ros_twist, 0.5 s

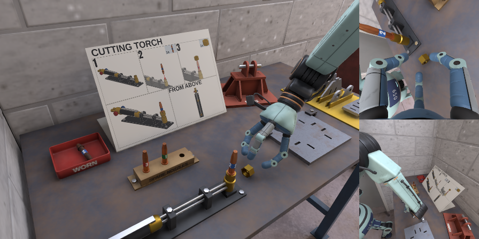R 360 79 59, -25 64 -73, 38 -63 -68, 52, tips 0 -34 147, 30 17 147, -30 17 147. Base. Camera -10 422 497, 77 -28 -58, -32 -95 2

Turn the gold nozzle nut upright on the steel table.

twist: {linear: {x: -0.009, y: 0.024, z: -0.016}, angular: {x: 0.45, y: 0.39, z: -0.17}}
gripper: {position: 0.052}
thumb: {thumb_x: 0.000, thumb_y: 0.000, thumb_z: 0.000}
index: {index_x: 0.000, index_y: 0.000, index_z: 0.000}
middle: {middle_x: 0.000, middle_y: 0.000, middle_z: 0.000}
cmd_vel: {linear: {x: 0.000, y: 0.000}, angular: {z: 0.000}}
